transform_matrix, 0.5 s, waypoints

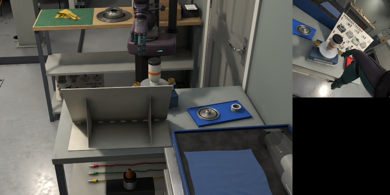R 495 20 234, 0 0 -100, 100 0 0, 96, tips 15 -11 123, 23 103 125, 6 105 125, -10 40 66, -21 39 60. Base. Camera 2093 168 958, -84 -7 -53, -8 100 0
matrix: 0.001 1.000 -0.002 0.495 1.000 -0.001 -0.001 0.020 -0.001 -0.002 -1.000 0.234; gripper: 0.096; thumb: 0.015 -0.011 0.123; index: 0.023 0.103 0.125; middle: 0.006 0.105 0.125; ring: -0.010 0.040 0.066; little: -0.021 0.039 0.060
base: 0.000 0.000 0.000

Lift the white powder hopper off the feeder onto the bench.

matrix: -0.078 0.997 -0.002 0.576 0.997 0.078 -0.003 0.059 -0.003 -0.002 -1.000 0.284; gripper: 0.061; thumb: 0.015 0.016 0.124; index: 0.023 0.083 0.125; middle: 0.006 0.087 0.124; ring: -0.010 0.040 0.065; little: -0.021 0.039 0.059
